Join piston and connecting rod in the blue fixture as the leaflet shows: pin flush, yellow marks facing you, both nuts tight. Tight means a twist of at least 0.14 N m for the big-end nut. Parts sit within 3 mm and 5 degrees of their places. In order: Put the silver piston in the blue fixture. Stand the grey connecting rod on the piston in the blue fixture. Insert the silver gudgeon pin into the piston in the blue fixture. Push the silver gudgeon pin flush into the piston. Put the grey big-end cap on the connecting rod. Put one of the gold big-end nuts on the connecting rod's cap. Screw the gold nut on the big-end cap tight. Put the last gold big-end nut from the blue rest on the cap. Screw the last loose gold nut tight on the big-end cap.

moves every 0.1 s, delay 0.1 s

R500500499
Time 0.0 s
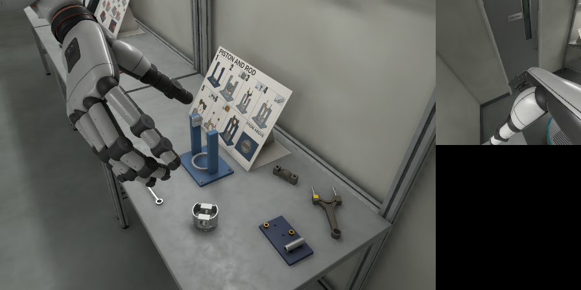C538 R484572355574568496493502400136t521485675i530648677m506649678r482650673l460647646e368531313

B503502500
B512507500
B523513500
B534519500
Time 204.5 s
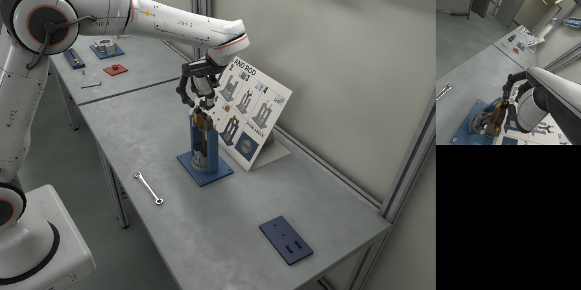C538 R485640478501600501447500585000t513556655i537574656m509563607r486558595l469556585e427545394

Rt505504500
Rt506503499i497497499
Rt506502498i496498498
Rt507502498i495498498
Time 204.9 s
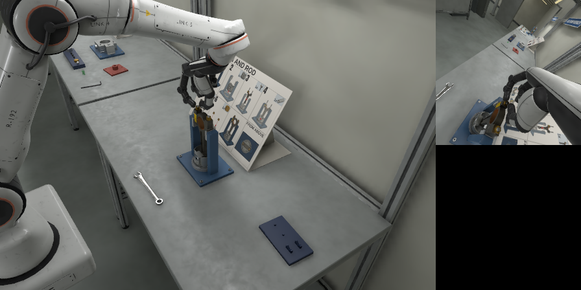C538 R485640478501600501447500585000t515555656i535576658m509563607r486558595l469556585e427545394

Rt508502498i495498498
Rt508503497i495497497
Rt508503497i496497497
Rt507504497i497496497
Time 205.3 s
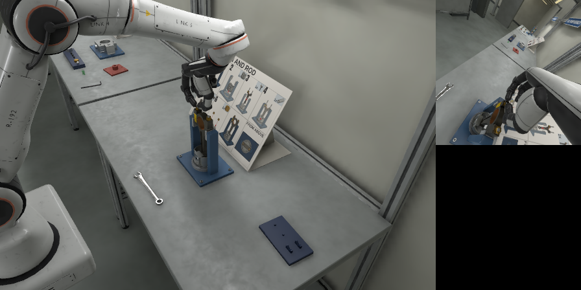C538 R485641478501600501447500585000t523551655i528579657m509563607r486558595l469556585e427545394

Ri498496498
Rt503499500i499501500
Rt502496500i499504500
Ri499505500
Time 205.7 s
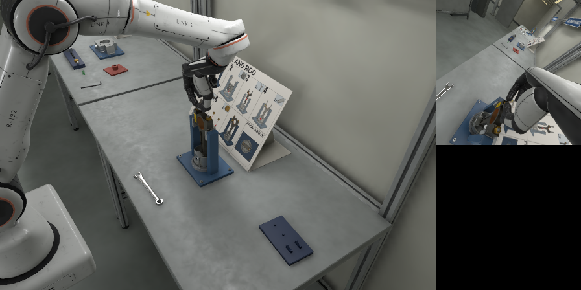C538 R485641478501600501447500585002t527549655i526581657m509563607r486558595l469556585e427545394

Rt496497500i503504500
Rt490500500i508500500
Rt486504500i512496500
Rt488506500i509494500
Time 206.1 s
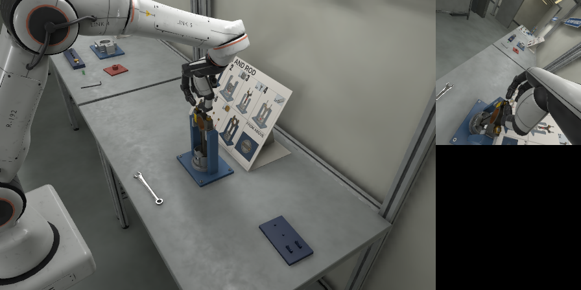C538 R485641478501600501447500585001t514550655i536581657m509563607r486558595l469556585e427545394

Rt495507499i504494499
Rt502507499i499494499
Rt506507499i496493499
Rt506504500i496495499
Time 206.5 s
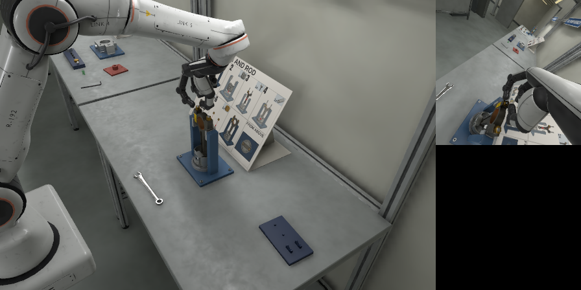C538 R485640478501600501447500585000t513556655i537574656m509563607r486558595l469556585e427545394

Rt505503499i497497499
Rt506502499i496498498
Rt507502498i496498497
Rt508502498i495498497
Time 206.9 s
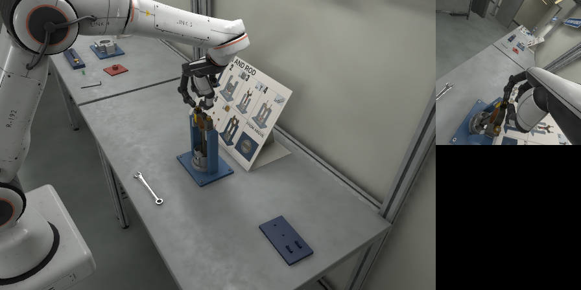C538 R485640478501600501447500585000t517554656i533577658m509563607r486558595l469556585e427545394

Rt508503497i495497497
Rt507503497i495497497
Rt507504497i496496497
Rt506505498i498496498
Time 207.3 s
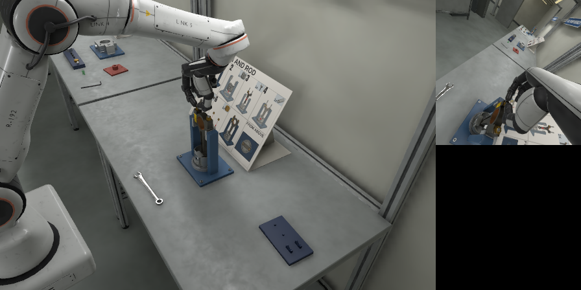C538 R485641478501600501447500585000t523551655i527579657m509563607r486558595l469556585e427545394

Rt504500499i499501500
Rt502497499i499503500
Rt501495500i499505500
Rt498496500i501504500
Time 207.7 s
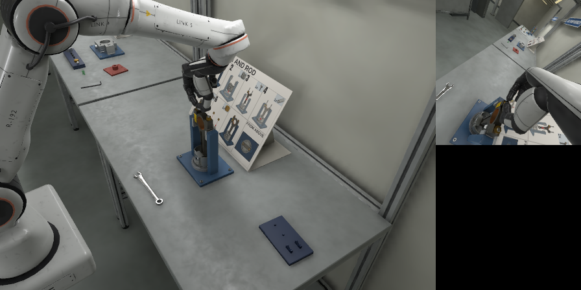C538 R485641478501600501447500585002t526549655i526582657m509563607r486558595l469556585e427545394

Rt493499500i506502500
Rt488503500i511497500
Rt487506500i511494500
Rt492507500i506494500
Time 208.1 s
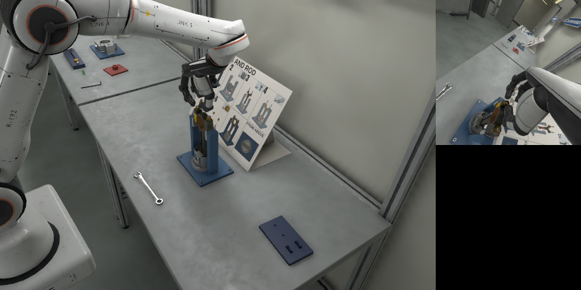C538 R485641478501600501447500585000t512551655i538579657m509563607r486558595l469556585e427545394

Rt499507499i500494499
Rt504507499i496494498
Rt506506499i496494498
Rt505503500i497497499
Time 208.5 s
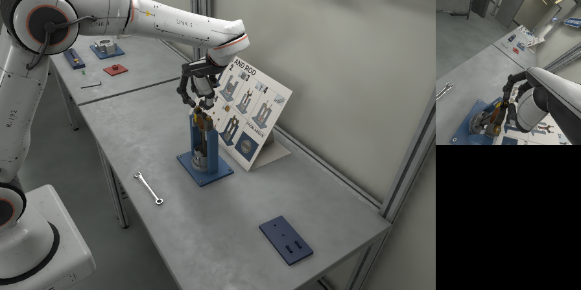C538 R485640478501600501447500585000t513556655i536575657m509563607r486558595l469556585e427545394

Rt506502499
Rt507502498i496498498
Rt508502498i496498498
Rt508502498i495498498
